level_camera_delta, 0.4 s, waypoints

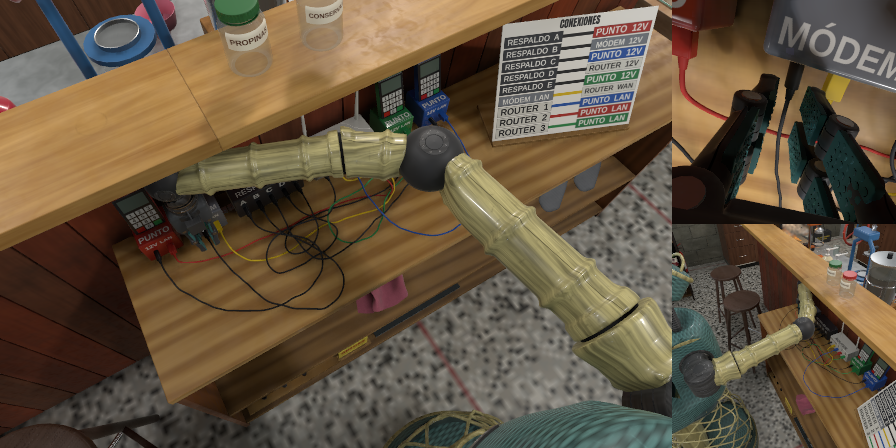R -330 893 462, 1 100 -1, 87 -1 50, 21. Base. Camera 958, -3 88 48, 100 3 0

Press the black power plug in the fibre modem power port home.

R493519509501500501500 B500500500
